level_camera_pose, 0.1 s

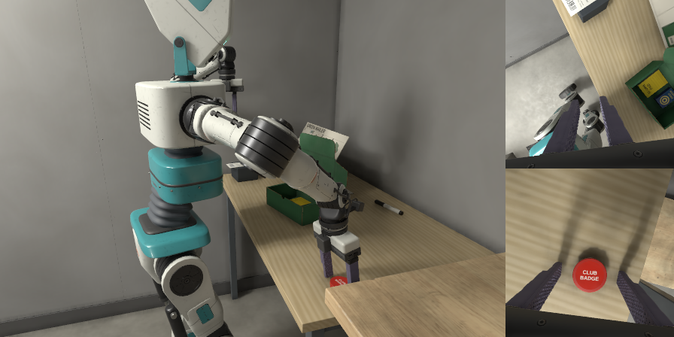R 217 547 743, 16 98 7, 39 0 -92, 96. L -103 214 1368, 0 100 0, 100 0 -4, 35. Base. Camera 1342, -1 29 96, 100 2 0
R554637436516598507539500408096 L474553592500600500600500496035 B500500500

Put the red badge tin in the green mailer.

R554637436516598507539500408056
